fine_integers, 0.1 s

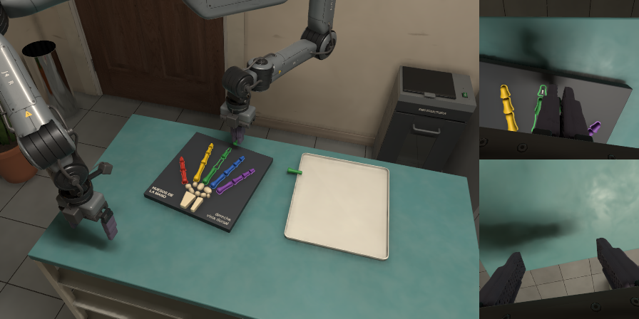R 301 -523 94, 0 0 -100, 70 72 0, 94. L 137 -53 69, 0 0 -100, 78 62 0, 8. Base. Camera 948 -439 892, -63 30 -72, 43 90 0
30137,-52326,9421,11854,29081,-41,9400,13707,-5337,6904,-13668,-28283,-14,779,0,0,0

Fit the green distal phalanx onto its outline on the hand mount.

30146,-52264,9403,11854,29083,-23,9400,12343,-6898,6004,-13652,-28278,92,0,0,2,1
